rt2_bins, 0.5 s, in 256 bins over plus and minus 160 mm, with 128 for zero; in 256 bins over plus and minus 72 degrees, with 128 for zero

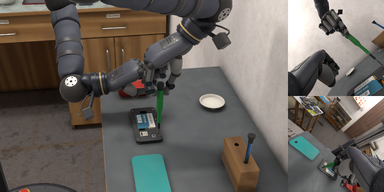R 496 -147 1023, -4 8 -100, -96 -28 1, 2, tips 16 36 125, 16 62 125, 7 45 63, -10 43 56, -22 42 51. L 490 -36 961, 83 26 -49, -51 2 -86, 0, tips 21 -44 81, 17 -48 124, 6 -44 74, -10 -40 66, -23 -38 60. Base. Camera 509 -868 1489, -6 83 -56, 100 7 -1

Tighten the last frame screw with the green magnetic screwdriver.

0 128 127 130 129 127 92 255 128 128 128 128 128 128 128 128 128 128 128 128 128 128 128 128 128 128 128 128 128 255 128 128 128 128 128 128 128 128 128 128 128 128 128 128 128 128 128 128
